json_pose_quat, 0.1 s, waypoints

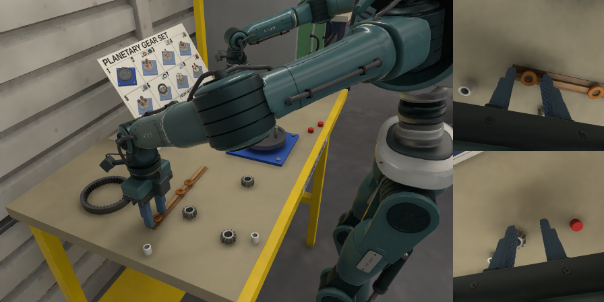R 527 -172 45, 1 0 -100, -14 -99 0, 33. L 472 395 21, -1 0 -100, 0 -100 0, 36. Base. Camera 58 828 563, 39 -74 -55, -90 -44 -4
{"right": {"position": [0.527, -0.172, 0.045], "rotation": [0.001, 0.998, -0.069, 0.005], "gripper": 0.033}, "left": {"position": [0.472, 0.395, 0.021], "rotation": [0.002, -1.000, -0.001, 0.003], "gripper": 0.036}, "base": [0.000, 0.000, 0.000]}

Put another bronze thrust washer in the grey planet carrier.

{"right": {"position": [0.527, -0.172, 0.046]}, "left": {"position": [0.472, 0.395, 0.019], "rotation": [-0.001, -1.000, -0.008, 0.000], "gripper": 0.012}, "base": [0.001, 0.000, 0.000]}
